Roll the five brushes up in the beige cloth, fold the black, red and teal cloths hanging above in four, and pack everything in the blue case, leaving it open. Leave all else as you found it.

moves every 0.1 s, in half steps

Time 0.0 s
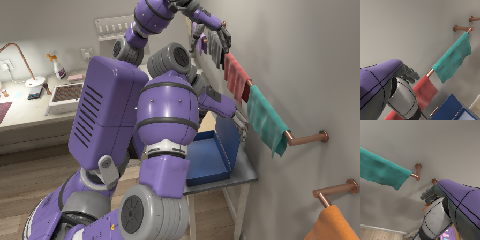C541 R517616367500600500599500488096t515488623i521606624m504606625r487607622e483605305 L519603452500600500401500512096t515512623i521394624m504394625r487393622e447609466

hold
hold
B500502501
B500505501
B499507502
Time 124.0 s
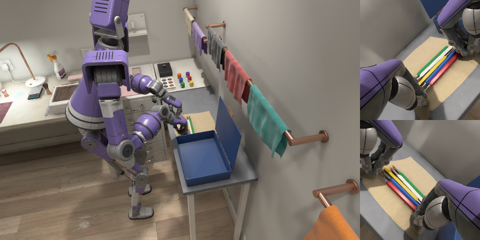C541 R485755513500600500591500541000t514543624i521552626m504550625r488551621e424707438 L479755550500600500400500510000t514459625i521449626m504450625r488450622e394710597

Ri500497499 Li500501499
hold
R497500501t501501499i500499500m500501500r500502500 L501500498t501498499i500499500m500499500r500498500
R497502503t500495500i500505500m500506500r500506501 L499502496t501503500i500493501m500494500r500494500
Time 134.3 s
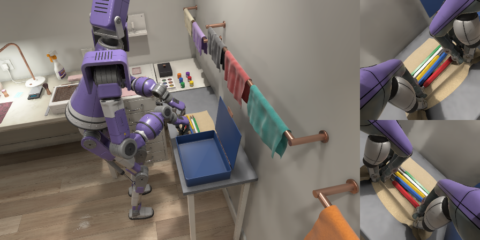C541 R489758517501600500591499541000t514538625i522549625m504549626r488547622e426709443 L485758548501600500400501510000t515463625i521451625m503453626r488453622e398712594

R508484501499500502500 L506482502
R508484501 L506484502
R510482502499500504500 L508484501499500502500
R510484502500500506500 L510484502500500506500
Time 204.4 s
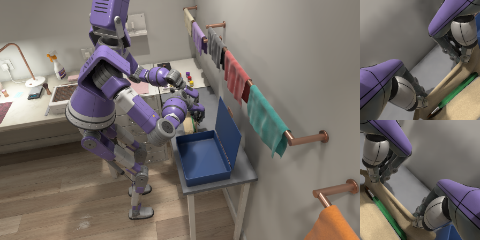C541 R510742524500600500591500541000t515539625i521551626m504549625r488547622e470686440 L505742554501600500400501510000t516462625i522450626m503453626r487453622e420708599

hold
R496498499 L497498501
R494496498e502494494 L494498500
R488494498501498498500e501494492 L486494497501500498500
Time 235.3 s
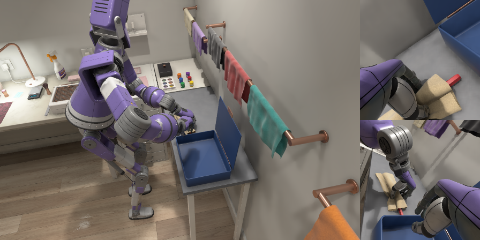C541 R494730486510597522540476588016t515531624i521562625m504563625r487563622e454641404 L497760528500600500403500474027t515475624i521432625m504433625r487436621e418714575

hold
hold
Lt500500501
hold
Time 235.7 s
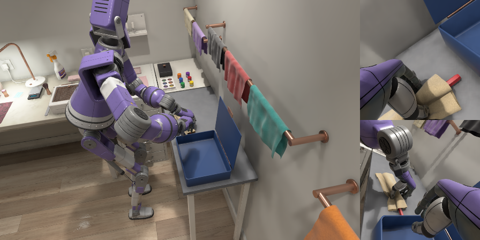C541 R494730486510597522540476588016t515531624i521562625m504563625r487563622e454641404 L497760528500600500403500474027t515475624i521433625m504433625r487436621e418714575

Lr501502500
Lt500502500i500498501m500497501r500498501
L498502499501500498500t500511500i500488501m500488501r500486502
L498502499501500496500t500520500i500479501m500480501r500479501
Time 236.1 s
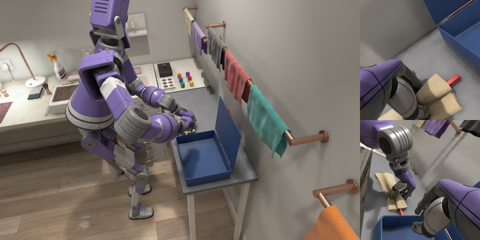C541 R494730486510597522540476588016t515531624i521562625m504563625r487563622e454641404 L497760528500600500403500474030t515477625i521431626m504431626r487435622e418714575

L496502499t500520499i500479499m500480499r500476499
L496502501t500517499m500487499r500484498
L494502500t501512499i500495499
L494502498501500498500t501508499
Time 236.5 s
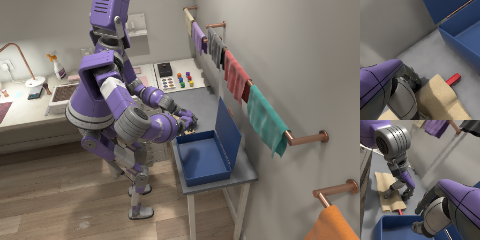C541 R494730486510597522540476588016t515531624i521562625m504563625r487563622e454641404 L496760528501600501404502474077t515501624i521408625m504408625r487408622e417714575

L494500498
L494500498t500501500
L494500500t500499500
L494500498t500496501
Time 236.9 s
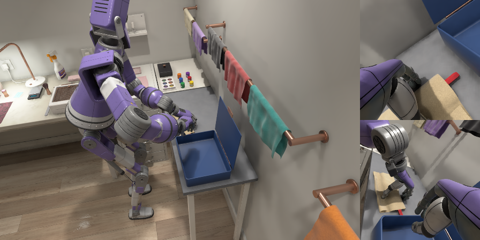C541 R494730486510597522540476588016t515531624i521562625m504563625r487563622e454641404 L495760528502600501404502474081t515504624i521408625m504408625r487408621e416714575

L494500498501500498500t500495501e500500506
L494500498t500495501
L494502498t500496500
L494502498
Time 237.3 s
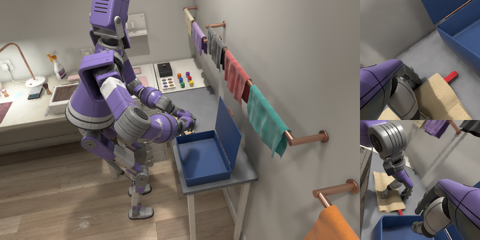C541 R494730486510597522540476588016t515531624i521562625m504563625r487563622e454641404 L494760528503600501404503474076t515500624i521408625m504408625r487408621e416714576

L494502498t500497500
L494502500501500498500
L494502500
L494504498
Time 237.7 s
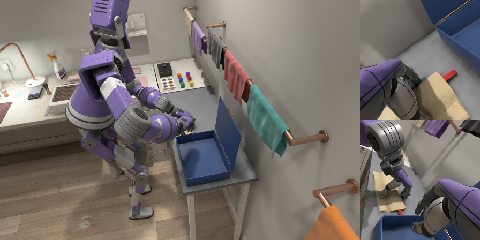C541 R494730486510597522540476588016t515531624i521562625m504563625r487563622e454641404 L493760527503600501404504474073t515496624i521408625m504408625r487408621e415715576

L494504498t500501500
L496504499501500498500t500502500
Lt500503500
hold
